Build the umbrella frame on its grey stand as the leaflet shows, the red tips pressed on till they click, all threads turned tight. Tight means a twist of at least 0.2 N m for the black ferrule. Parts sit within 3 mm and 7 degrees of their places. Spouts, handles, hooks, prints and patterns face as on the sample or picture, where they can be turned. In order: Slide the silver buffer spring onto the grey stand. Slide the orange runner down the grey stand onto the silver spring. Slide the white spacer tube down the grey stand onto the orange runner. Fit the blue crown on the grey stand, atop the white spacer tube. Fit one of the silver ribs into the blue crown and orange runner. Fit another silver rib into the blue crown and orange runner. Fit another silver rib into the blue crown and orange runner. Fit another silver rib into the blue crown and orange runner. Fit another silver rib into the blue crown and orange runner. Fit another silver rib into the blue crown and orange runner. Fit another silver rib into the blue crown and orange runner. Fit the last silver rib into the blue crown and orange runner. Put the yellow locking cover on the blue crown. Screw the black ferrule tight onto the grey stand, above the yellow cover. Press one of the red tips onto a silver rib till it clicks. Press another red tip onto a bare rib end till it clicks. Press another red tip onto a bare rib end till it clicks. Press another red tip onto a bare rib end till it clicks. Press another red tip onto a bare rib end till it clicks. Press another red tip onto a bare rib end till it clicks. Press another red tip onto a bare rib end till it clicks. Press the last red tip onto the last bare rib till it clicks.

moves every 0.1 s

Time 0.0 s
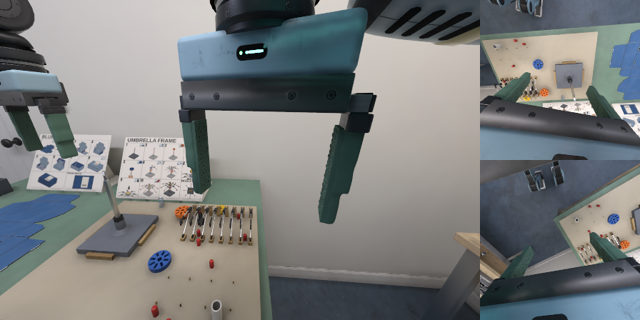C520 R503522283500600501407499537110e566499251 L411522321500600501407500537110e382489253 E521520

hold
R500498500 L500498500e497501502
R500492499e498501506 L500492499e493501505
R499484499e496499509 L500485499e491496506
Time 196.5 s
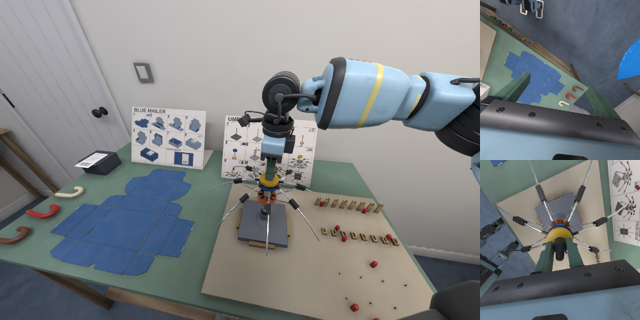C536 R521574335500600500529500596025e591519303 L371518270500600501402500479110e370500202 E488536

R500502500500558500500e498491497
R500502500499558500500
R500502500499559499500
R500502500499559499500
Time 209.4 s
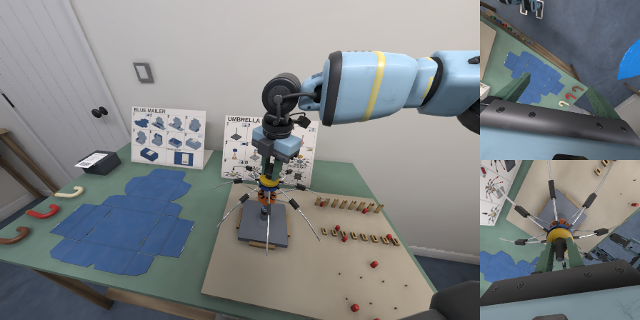C536 R521574334500600501558501419025e589510300 L371518269500600501402500479110e370500201 E488536

R500500500500559499500
R500500500500555500510
R500500500500534500508
R500500500500512500500
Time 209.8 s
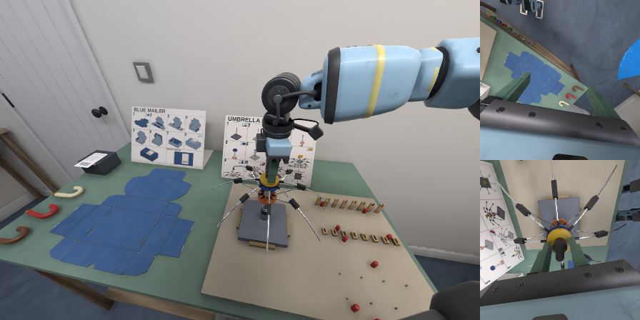C536 R521574334500600501498501400033e588507298 L371517269500600501402500479110e370500201 E488536

hold
R500500500500496500500
R500500500499475500500e501502501
R500500500499453500500
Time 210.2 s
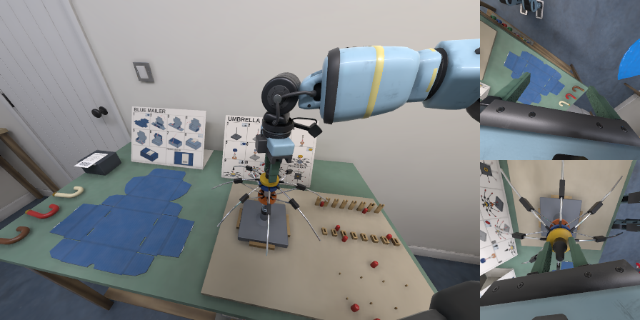C536 R521574334500600500523500403033e588507299 L371518269500600501402500479110e370500202 E488536

R500500500500443500500
R501501500500441500500
R501500500500441500500e503510504
R500500500500441501500
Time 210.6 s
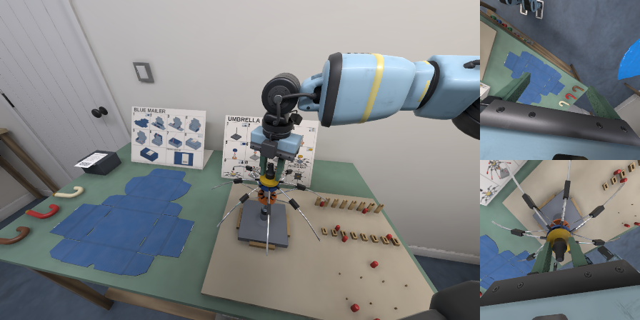C536 R521574334500600500590500457033e589512301 L371518269500600501402500479110e370500201 E488536

R499500500500441501500
R500501500500442500500e503509503
R500500500500442500500
R500499500500441501500
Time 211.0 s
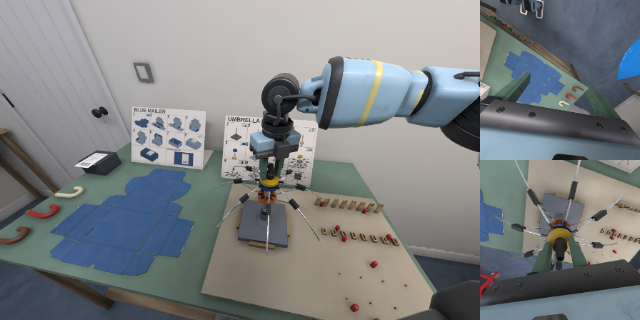C536 R521575335500600500595500532033e590517303 L371518270500600501402500479110e370500201 E488536

R500500500500441501500e502507502
R500500501500442500500
R500500500500441500500
R500500500500441500500
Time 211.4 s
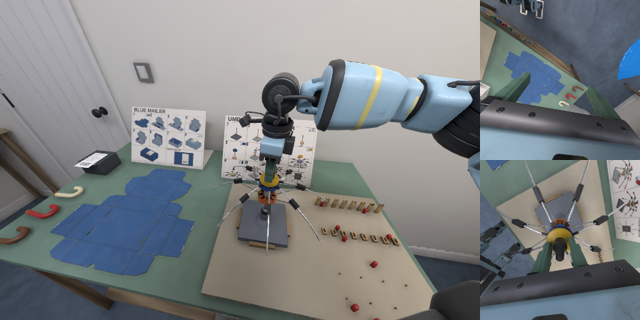C536 R521574335500600500523500597033e591521304 L371518270500600501402500479110e370500201 E488536

R500500500500441500500e501507502
R500500500500441501500
R500500500500442501500
R500501500500441500500e500506502
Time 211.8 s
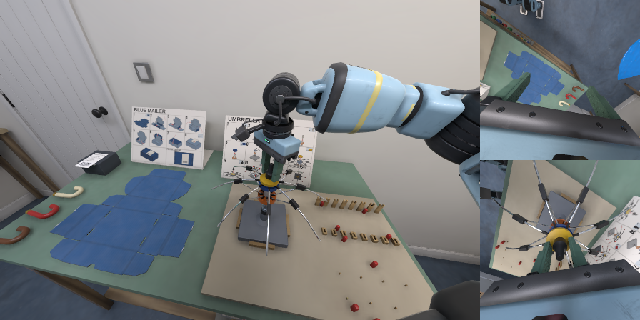C536 R521574335500600500448500586033e591525305 L371518270500600501402500479110e370500202 E488536

R500501500500441500500
R500500500500441500500
R500500500500442500500e500506502
R500500500500442500500
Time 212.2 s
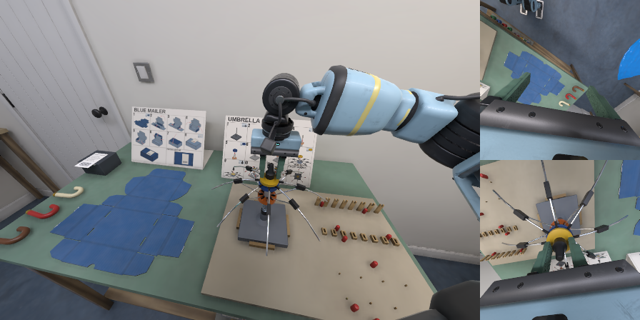C536 R521575335500600501400500503033e591527306 L371518270500600501402500479110e370500201 E488536

R500500500500441500500e500504501
R500500500500441500500
R500500500500441500500
R500500500500446500467e500504501
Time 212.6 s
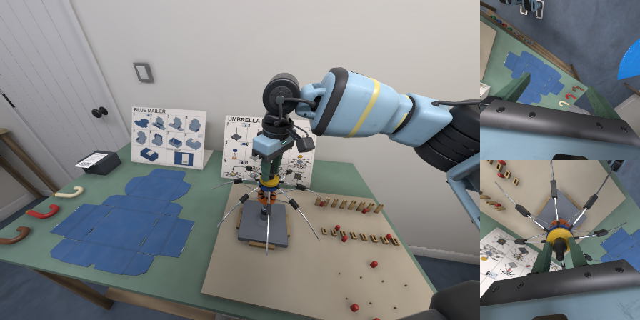C536 R521575335500600501435501424033e591530306 L371518270500600501402500479110e370500202 E488536

R500500500500466500500
R500500500500488500500
hold
hold
hold
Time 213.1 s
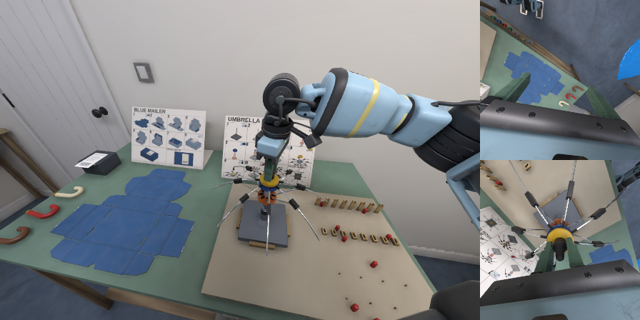C536 R521575335500600501451501413025e591530306 L371518270500600501402500479110e370500202 E488536

R500500500500525500500
R500500500500550500500
R500500500500558500500e501492498
R500500500500558500500
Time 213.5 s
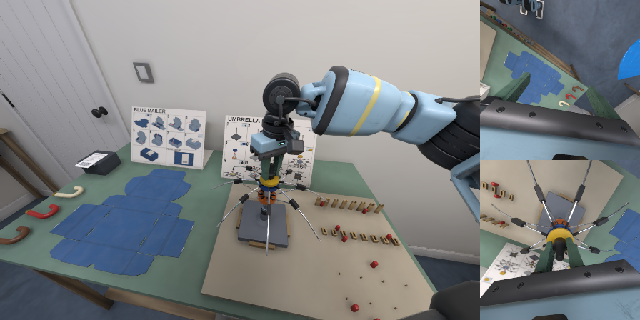C536 R521574335500600501406500465025e591528306 L371518269500600501402500479110e370500201 E488536

R500500500500558500500
R500500500500559500500
R500500500499559500500e498493498
R500500500499559500500
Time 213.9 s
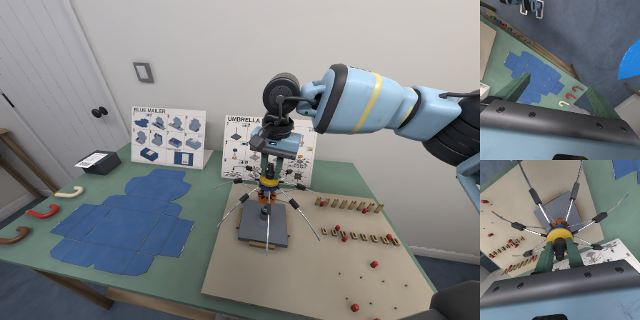C536 R521575335500600500414500550025e591526305 L371518269500600501402500479110e370500202 E488536

R500500500500559499500
R500500500500559499500e498491498
R500500500500559499500
R500500500500558499500
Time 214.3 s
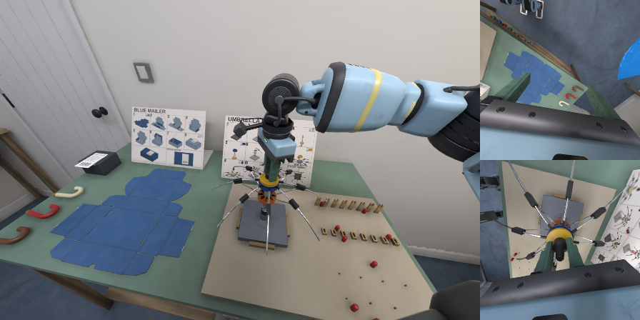C536 R521575335500600500485500599025e591523305 L371518270500600501402500479110e370500202 E488536

R500500500500558500500
R500500500500559500500e499491497
R500500500500559500500
R500500500500559500500
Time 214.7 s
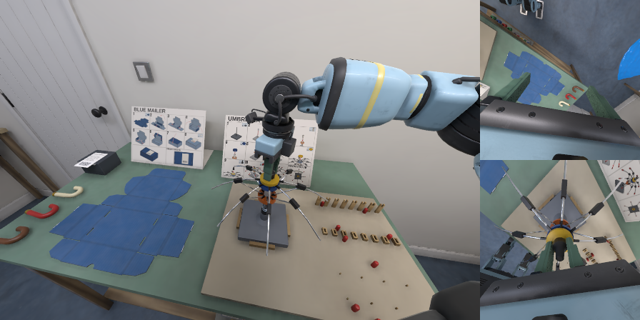C536 R521574334500600500567500574025e591519303 L371517269500600501402500479110e371500202 E488536

R500500500500559500500e498490497
R500500500500559499500
R500500500499559499500
R500500500500559500500
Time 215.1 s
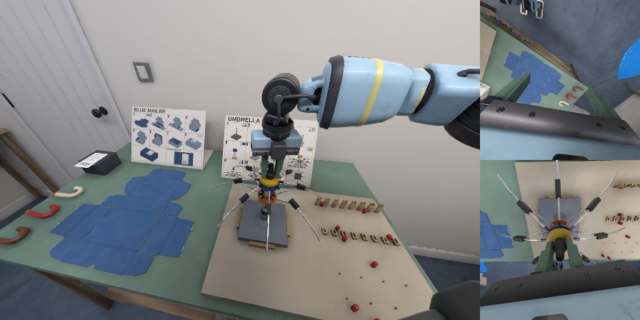C536 R521574334500600500600500494025e590516302 L371518269500600501402500479110e370500201 E488536

R500500500500559500500e499488495
R500500500500558499500
R500500500500558499500
R500500500500559500500
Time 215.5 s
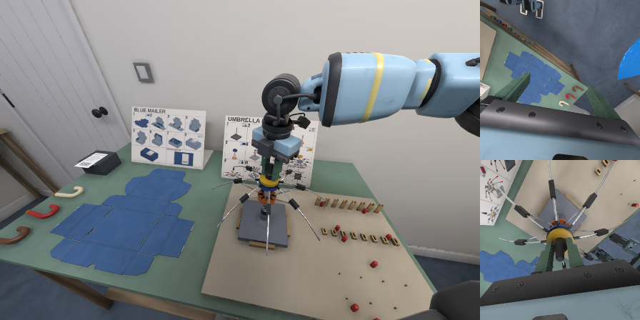C536 R521575335500600500567501426025e589511300 L371518270500600501402500479110e370500202 E488536

R500500500500559500500e495487495
R500500500500555499510
R500500500500534499508
R500500500500512500500
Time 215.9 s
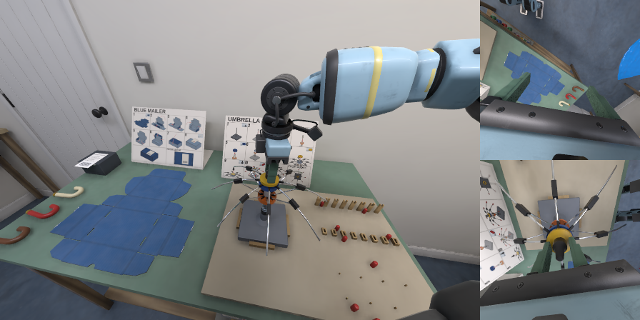C536 R521575335500600501498501400033e587507299 L371518270500600501402500479110e370500202 E488536

hold
R501500500500495500500
R500500500500475500500
R500500500500453500500
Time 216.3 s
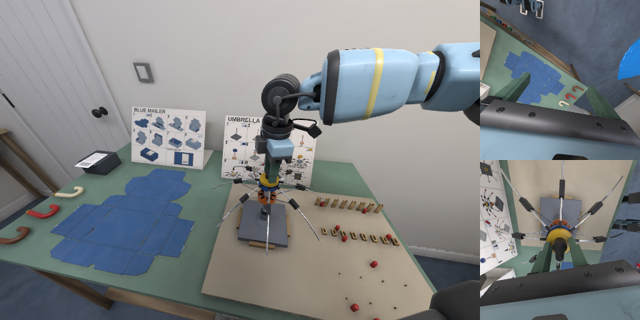C536 R521575335500600501524501403033e588508299 L371518270500600501402500479110e370500202 E488536

R500500500500443500500e505511504
R500500500499442500500
R500500500500441500500
R500501500500441501500e503509503
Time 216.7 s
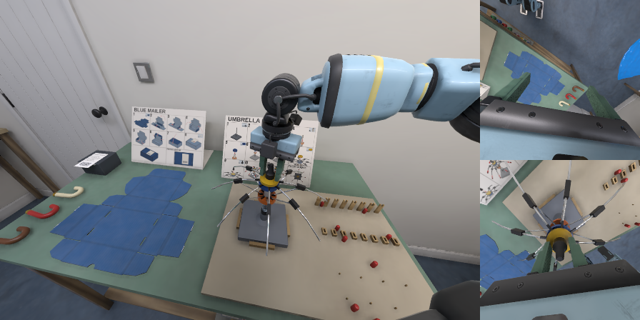C536 R521575334500600500590500457033e590513301 L371518269500600501402500479110e370500201 E488536

R500500500500441501500
R500499500500442500500
R500500500500442500500
R500501501500441500500e501508503
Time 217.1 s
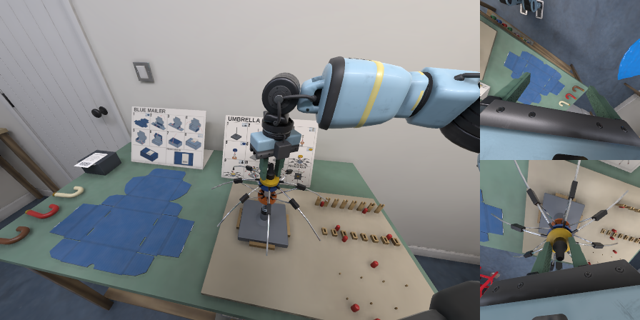C536 R521575334500600500590500543033e590517303 L371517269500600501402500479110e370500201 E488536

R500500500500441500500
R500499500500442501500
R500501500500441501500e501509503
R500501500500441500500
